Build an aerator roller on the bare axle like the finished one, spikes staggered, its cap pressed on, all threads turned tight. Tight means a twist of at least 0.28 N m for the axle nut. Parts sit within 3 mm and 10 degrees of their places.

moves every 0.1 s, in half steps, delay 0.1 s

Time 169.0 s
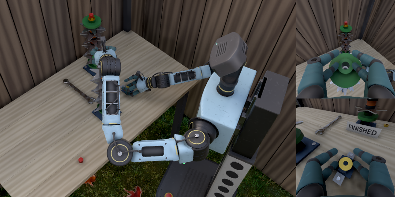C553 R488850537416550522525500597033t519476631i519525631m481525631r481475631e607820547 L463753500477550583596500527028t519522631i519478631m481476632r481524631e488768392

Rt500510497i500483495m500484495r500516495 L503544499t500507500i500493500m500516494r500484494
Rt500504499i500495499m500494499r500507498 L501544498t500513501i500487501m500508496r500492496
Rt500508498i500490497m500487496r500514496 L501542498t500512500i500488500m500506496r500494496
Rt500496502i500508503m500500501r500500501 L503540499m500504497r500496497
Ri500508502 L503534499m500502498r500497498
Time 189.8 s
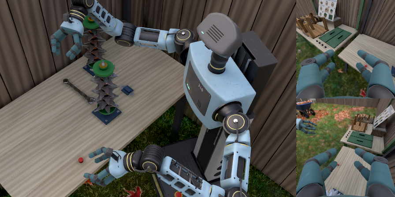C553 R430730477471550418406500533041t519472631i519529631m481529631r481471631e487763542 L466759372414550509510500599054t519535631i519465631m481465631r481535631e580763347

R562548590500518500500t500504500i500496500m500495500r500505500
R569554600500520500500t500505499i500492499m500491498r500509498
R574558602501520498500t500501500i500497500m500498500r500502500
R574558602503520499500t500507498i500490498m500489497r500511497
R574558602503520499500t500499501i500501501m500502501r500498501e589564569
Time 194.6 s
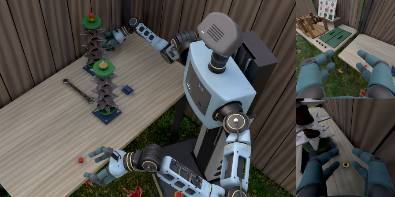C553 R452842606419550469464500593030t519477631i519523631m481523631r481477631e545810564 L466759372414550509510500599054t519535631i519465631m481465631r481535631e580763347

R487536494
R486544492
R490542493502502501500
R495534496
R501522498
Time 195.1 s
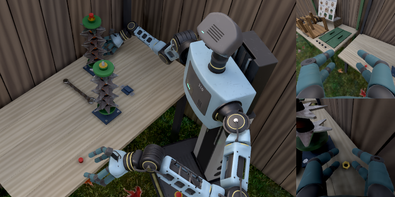C553 R449849604419550470465500594030t519477631i519523631m481523631r481477631e542811563 L466759372414550509510500599054t519535631i519465631m481465631r481535631e580763347

hold
hold
Rt500505500i500494500m500494500r500505500
hold
Rt500505500
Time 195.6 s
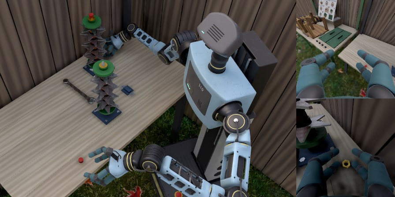C553 R449852604419550470465500594026t519479631i519521631m481521631r481478631e542811562 L466759372414550509510500599054t519535631i519465631m481465631r481535631e580763347

Rt500505500i500495500m500495500r500505500
Rt500503499i500495498m500495498r500504499
Rt500509497i500485494m500484494r500515495
Rt500515493i500476488m500475488r500524489
Ri500479490
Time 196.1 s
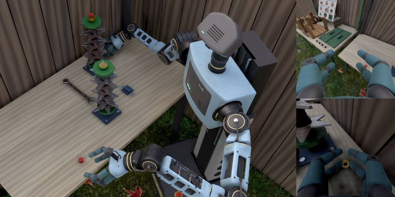C553 R449852604419550470465500594000t519491628i519505627m481514630r481484630e542811562 L466759372414550509510500599054t519535631i519465631m481465631r481535631e580763347

Rt500494503i500510504m500501501r500501501
hold
hold
hold
R500500500m500499500
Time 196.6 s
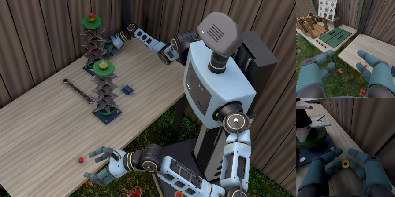C553 R449852604419550470465500594012t519485631i519514630m481516631r481483632e542811562 L466759372414550509510500599054t519535631i519465631m481465631r481535631e580763347

R500492500r500503499
R500480500m500498500
R505458498
R514434493500498500500m500497499r500503499
R528418482499496502500
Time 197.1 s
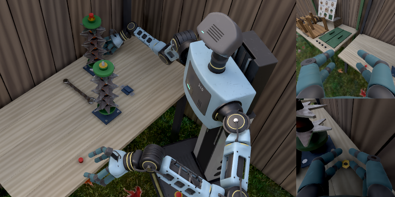C553 R450846604419550470465500594014t519485631i519515631m481517632r481484632e544811563 L466759373414550509510500599054t519535631i519465631m481465631r481535631e580763347

R548414467499490502500
R565414455499486502500m500497499r500504499
R579418442498482499500m500496499
R584420433498480499500
R583420424497478501500
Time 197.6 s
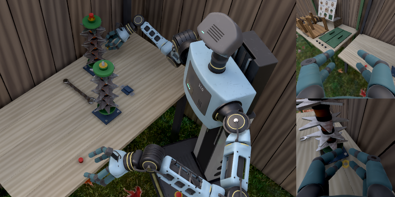C553 R462829595422551463458500591014t519485631i519515631m481516632r481484632e556814560 L466759372414550509510500599054t519535631i519465631m481465631r481535631e580763347

R573418417499476502500m500496498r500504498
R562416412499476502500
R548412405500474500500m500495498
R534410401498474499500
R521412397498474499500r500505499
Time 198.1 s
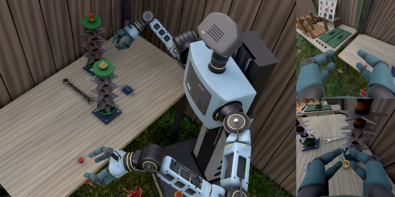C553 R474812577428551452444499583014t519485631i519515631m481516631r481484631e566814556 L466759372414550509510500599054t519535631i519465631m481465631r481535631e580763347

R506412395497474501500
R497412395497474501500
R491412395497474501500m500495499
R488410396497474501500
R486410395499474502500m500494499
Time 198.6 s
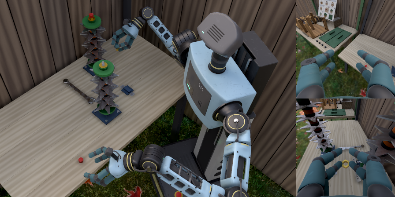C553 R474794555438551440431500572014t519485631i519515631m481516631r481484631e561813560 L466759372414550509510500599054t519535631i519465631m481465631r481535631e580763347

R486410395499474502500r500506498
R485410394497474501500m500494498
R486410395497476501500
R486410395497476501500
R486410395499476502500
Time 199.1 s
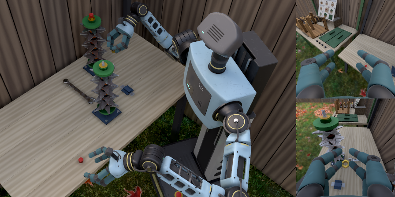C553 R471776533449551431419500559014t519485631i519515631m481515631r481484631e547807569 L466759372414550509510500599054t519535631i519465631m481465631r481535631e580763347

R486410395499476502500
R486412397497476501500r500507497
R488416400497476501500
R490428416497480501500
R493444438497486501500
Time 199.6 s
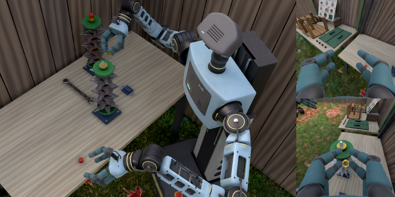C553 R468759512461551423411500545014t519485631i519515631m481516631r481484631e530791578 L466759372414550509510500599054t519535631i519465631m481465631r481535631e580763347

R496462461497492501500
R498478479
Rm500493497r500507498
hold
hold
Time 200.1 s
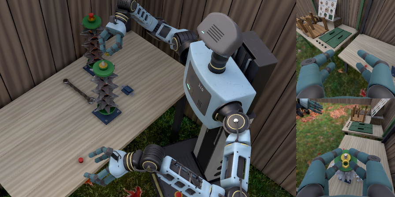C553 R467754507464550421409500542014t519485631i519515631m481516631r481484631e526785580 L466759372414550509510500599054t519535631i519465631m481465631r481535631e580763347

hold
hold
R499500493
R495502482
R486504467m500493498r500508497
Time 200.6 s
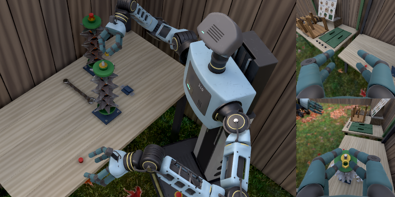C553 R467754506464550421409500542014t519485631i519515631m481515631r481484631e526785580 L466759372414550509510500599054t519535631i519465631m481465631r481535631e580763347

R482506457
R482508459
R486508467
R494506480r500508498
hold
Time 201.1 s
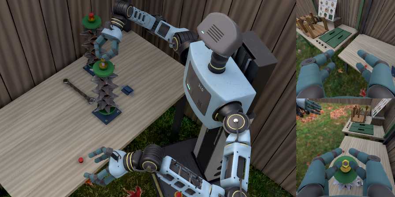C553 R463756498464550421409500542014t519485631i519515631m481516631r481484631e523779581 L466759372414550509510500599054t519535631i519465631m481465631r481535631e580763347

hold
Rr500509497
Rm500492498
hold
R502500501
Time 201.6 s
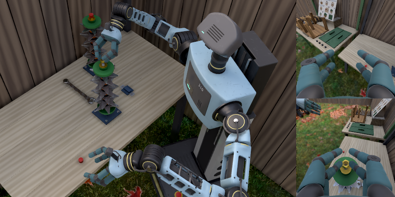C553 R463756498464550421409500542014t519485631i519515631m481516631r481485631e523779581 L466759372414550509510500599054t519535631i519465631m481465631r481535631e580763347

R502502501
R503504503
R504506502
R504508502m500491497
R502512501
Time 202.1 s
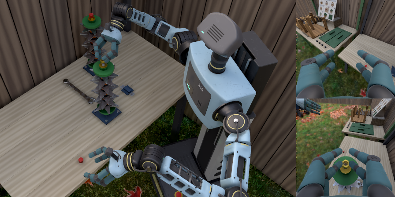C553 R463757498464550421409500542014t519485631i519515631m481516631r481485631e523780581 L466759372414550509510500599054t519535631i519465631m481465631r481535631e580763347

R502514501
R502516501
R502514501t500492500i500508501m500500498r500499498
Rm500502498r500498498
Rt500493500i500507500m500503498r500497498
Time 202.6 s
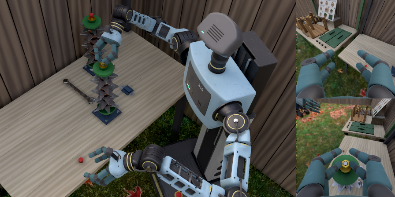C553 R463760498464550421409500542020t519481631i519518631m481516631r481483631e525783581 L466759372414550509510500599054t519535631i519465631m481465631r481535631e580763347

Rm500504499r500497499
Rm500505501r500496500
Ri500501500m500505501r500495501
R503500499
Rr500497501
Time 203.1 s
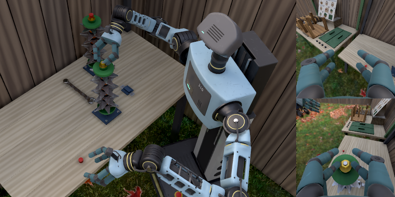C553 R463760498464550421409500542030t519477631i519523631m481522630r481478630e525783580 L466759372414550509510500599054t519535631i519465631m481465631r481535631e580763347

hold
Rm500501501
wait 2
Rt500498501i500503501m500502501r500498501
Rt500488503i500513503m500512503r500488503
Rt500475503i500528503m500527503r500472503
Rt500465500i500536500m500533500r500464500
Rt500469497i500532497m500533497r500468498
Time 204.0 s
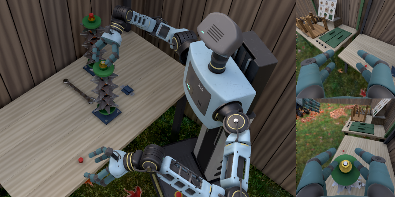C553 R463760498464550421409500542063t519460635i519540635m481539635r481461634e525783580 L466759372414550509510500599054t519535631i519465631m481465631r481535631e580763347

hold
Rr500490498
Rt500497499
Rr500498499
R503492503t500512500i500488500m500489500r500511500
